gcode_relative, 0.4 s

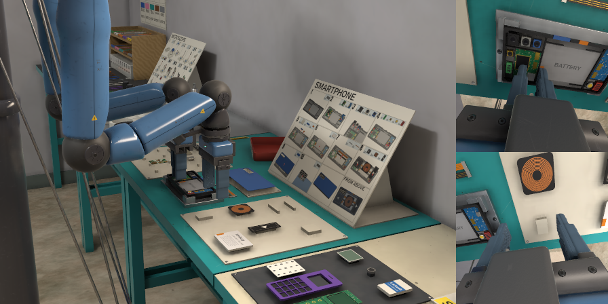R 350 -172 67, -1 0 -100, 0 -100 0, 70. L 331 34 39, -1 -2 -100, 0 -100 2, 17. Base. Camera -170 -1396 585, 39 87 -31, 91 -41 0

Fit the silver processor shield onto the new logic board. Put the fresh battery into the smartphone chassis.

T2 G91 G1 X0.0 Y0.0 Z7.5
